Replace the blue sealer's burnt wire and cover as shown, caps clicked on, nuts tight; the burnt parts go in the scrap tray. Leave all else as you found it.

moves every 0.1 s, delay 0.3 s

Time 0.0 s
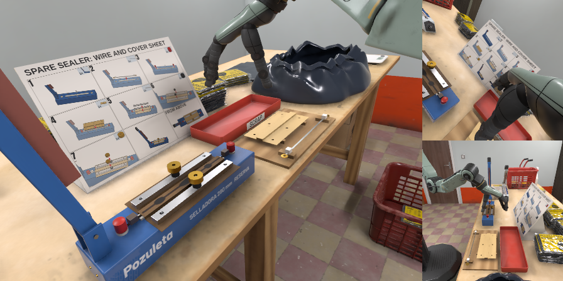C528 R512540396500600500408500540115t519487648i527625649m505626650r484626645e566509310

hold
R498500493500499500500
R496499482500498500500
R494498470500496500500
R491498459500494500500
R490498453500493500500
R489498450499493500500
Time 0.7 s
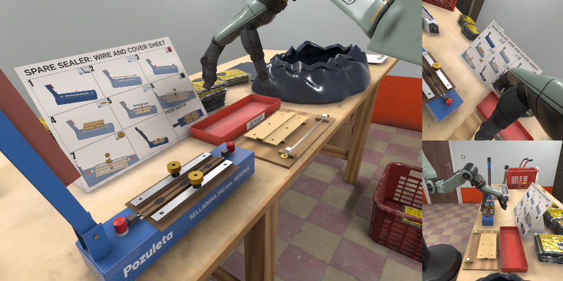C528 R511539391500600500408500538115t519487648i527625649m505626650r484626645e566511308

R489498449499493500500
R489498448499493500500
R489498449499493499500
R489498449499493499500
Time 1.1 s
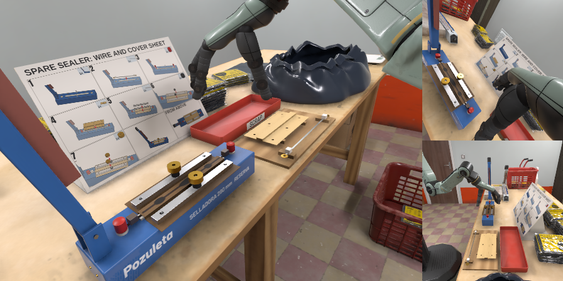C528 R506538370500600501404499529115t519487648i527625649m505626650r484626645e567518296

R489498450499493500500
R489498452499493500500
R491498460499494500500
R493498470499496500500
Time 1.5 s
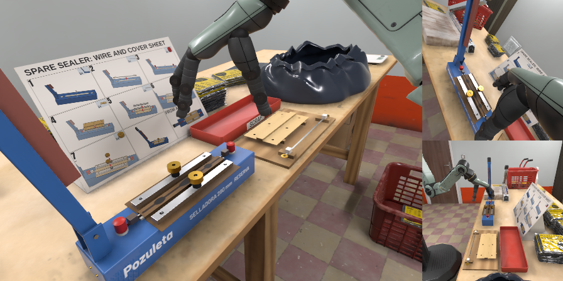C528 R501537348500600501402500519115t519487648i527625649m505626650r484626645e567523284

R496499482
R499500493499499500500
hold
hold
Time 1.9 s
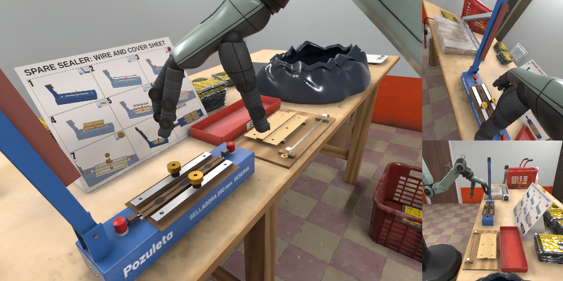C528 R497536332500600501401500511115t519487648i527625649m505626650r484626645e568526275

hold
R499500500
R499500499
B500500499
B500500497
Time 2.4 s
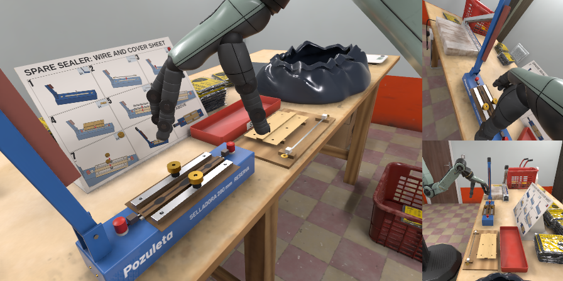C528 R497537331500600500401500511115t519487648i527625649m505626650r484626645e569526274

B500500496
R499500499500499500500 B500500496
R498500498 B500500496
R497500497 B500500495
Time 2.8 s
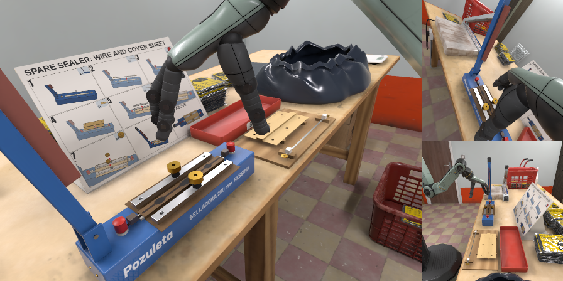C528 R497537331500600500401500511115t519487648i527625649m505626650r484626645e569526274

R497500496500499500500 B500500494
R497500496 B500500494
R497500496499499500500 B500500493
R497500496 B500500493
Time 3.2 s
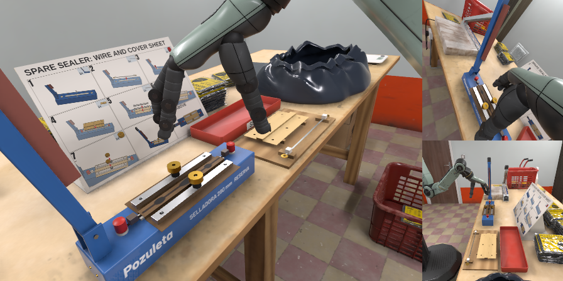C528 R497537332500600500401500511115t519487648i527625649m505626650r484626645e569526274

R496500496500499500500 B500500492
R496500495501498500500 B500500491
R496500494500498500500 B500500490
R495500493500498500500 B500500490
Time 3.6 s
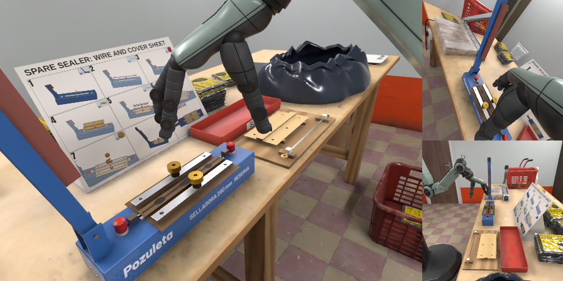C528 R498537332500600500401500512115t519487648i527625649m505626650r484626645e569526275

R494500493500498500500 B500500490
R494500493 B500500489
R494499493500498501500 B500500488
R494499492500497501500 B500500487
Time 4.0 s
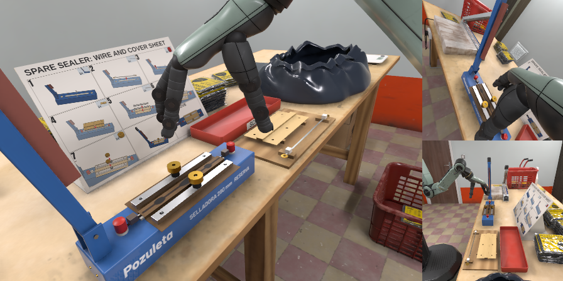C528 R498537333500600500401500512115t519487648i527625649m505626650r484626645e569526275

R493500491500498500500 B500500487
R493501491500498500500 B500500487
R492500491500497500500 B500500486
R492500490499497500500 B500500485
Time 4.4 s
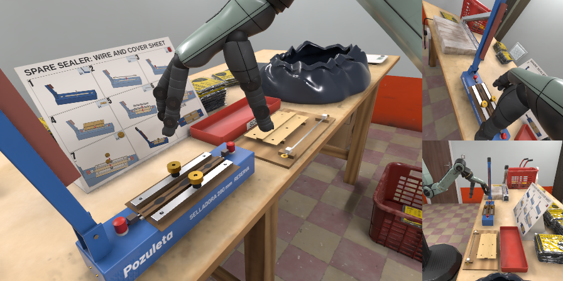C528 R499536333500600500401500512115t519487648i527625649m505626650r484626645e570526275

R492500490499497500500 B500500485
R491500490500497500500 B500500484
R491499489500497500500 B500500483
R491499488500497500500 B500500483
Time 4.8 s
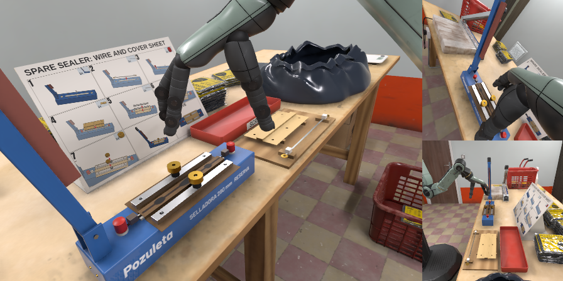C528 R499537334500600500401500513115t519487648i527625649m505626650r484626645e571527276

R490500488500497500500 B500500483
R490501488500497501500 B500500482
R490500488500497501500 B500500482
R490500487500497500500 B500500481
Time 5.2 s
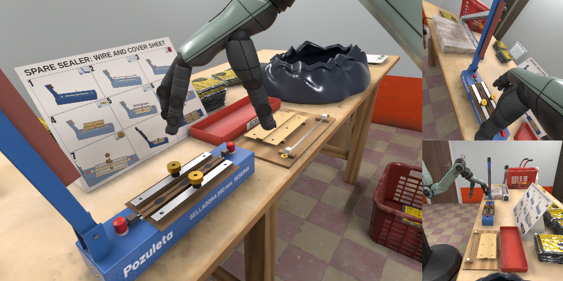C528 R500536334501600500401500513115t519487648i527625649m505626650r484626645e571527277

R489500487500496500500 B500500481
R489500487500496500500 B500500480
R488499487500497500500 B500500480
R488499486499497500500 B500500480
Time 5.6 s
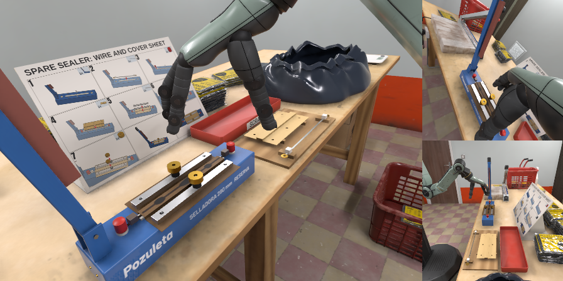C528 R500537335500600500401500514115t519487648i527625649m505626650r484626645e572527277

R488500486499496501500 B500500479
R488500485500496501500 B500500479
R488500485500496500500 B500500478
R487500485500496500500 B500500478
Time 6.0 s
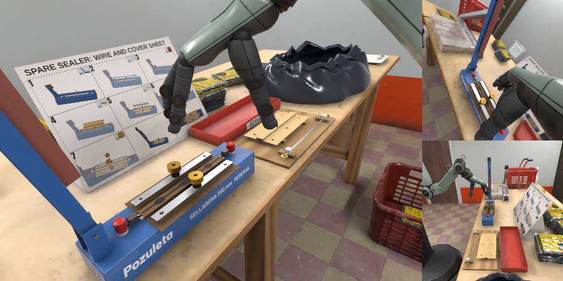C528 R500537335501600500401501515115t519487648i527625649m505626650r484626645e572527278

R487500485500496500500 B500500478
R487500484500495500500 B500500478
R487500484500495501500 B500500477
R487500485500496501500 B500500476
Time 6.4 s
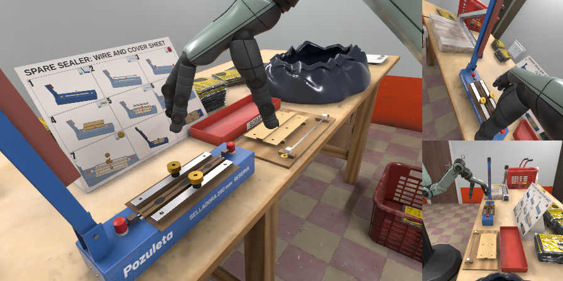C528 R501537336500600500401500515115t519487648i527625649m505626650r484626645e573527278

R486499484499496500500 B500500476
R486499483499495500500 B500500477
R485500483500495500500 B500500477
R485500483500496500500 B500500476
